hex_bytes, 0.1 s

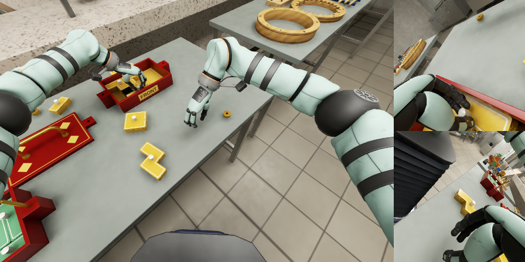R 0 403 307, 0 100 0, -74 0 -68, 22, tips 13 22 104, 20 57 105, 5 57 105. L -237 423 493, 1 100 2, -94 2 -35, 11, tips 13 -26 105, 20 -48 105, 5 -51 105. Base. Camera 470, -1 83 55, 100 1 0

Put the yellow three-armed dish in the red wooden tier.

800800800800800800B8E800800800800800800800800800800800800800800800CB18008008008007E18078007DF7FE800800800
